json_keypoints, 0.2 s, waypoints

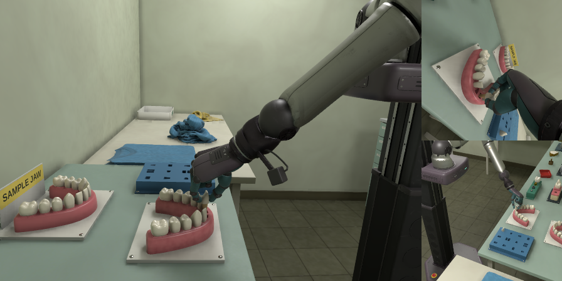R 495 168 75, 8 -47 -88, 99 16 1, 5, tips 15 33 124, 16 61 125, 6 45 63, -10 43 56, -22 42 51. Base. Camera 529 755 352, -7 -97 -24, -100 6 4
{"arm": {"points": [484.5, 224.5, 180.5, 482.2, 165.5, 75.2, 507.1, 169.6, 75.4], "thumb": [15.4, 32.6, 123.7], "index": [15.8, 60.6, 125.1], "middle": [6.4, 45.2, 63.1], "ring": [-10.4, 42.6, 56.2], "little": [-21.9, 41.5, 51.3]}, "base": [0.0, 0.0, 0.000]}

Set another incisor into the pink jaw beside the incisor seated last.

{"arm": {"points": [485.0, 225.1, 163.6, 484.4, 166.6, 58.4, 504.2, 169.8, 58.4], "thumb": [16.2, 39.0, 121.9], "index": [16.7, 54.4, 123.2], "middle": [6.3, 45.3, 63.2], "ring": [-10.7, 42.9, 56.0], "little": [-21.5, 41.5, 51.3]}, "base": [-0.1, -0.4, 0.000]}
